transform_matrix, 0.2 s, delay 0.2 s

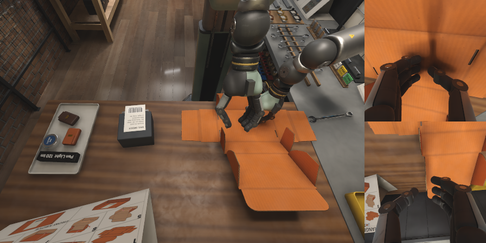R 581 -98 209, 49 3 -87, 1 100 4, 27, tips 0 -23 144, 23 20 146, 0 21 146, -23 21 146. L 470 60 21, 17 -17 -97, 8 98 -15, 14, tips 0 14 142, 23 -17 145, 0 -17 146, -23 -17 146. Base. Camera 814 -270 612, -52 4 -86, 6 100 2
right matrix: -0.871 0.008 0.490 0.581 0.025 0.999 0.030 -0.098 -0.490 0.038 -0.871 0.209; gripper: 0.027; thumb: 0.000 -0.023 0.144; index: 0.023 0.020 0.146; middle: 0.000 0.021 0.146; ring: -0.023 0.021 0.146
left matrix: -0.982 0.084 0.167 0.470 0.056 0.984 -0.167 0.060 -0.179 -0.154 -0.972 0.021; gripper: 0.014; thumb: 0.000 0.014 0.142; index: 0.023 -0.017 0.145; middle: 0.000 -0.017 0.146; ring: -0.023 -0.017 0.146
base: 0.000 0.000 0.000

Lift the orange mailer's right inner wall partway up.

right matrix: -0.958 -0.048 0.284 0.525 0.029 0.965 0.261 -0.189 -0.287 0.258 -0.923 0.184; gripper: 0.031; thumb: 0.000 -0.025 0.145; index: 0.023 0.023 0.146; middle: 0.000 0.023 0.146; ring: -0.023 0.023 0.146
left matrix: -0.982 0.083 0.170 0.471 0.056 0.986 -0.160 0.060 -0.181 -0.148 -0.972 0.017; gripper: 0.018; thumb: 0.000 0.018 0.144; index: 0.023 -0.018 0.146; middle: 0.000 -0.018 0.146
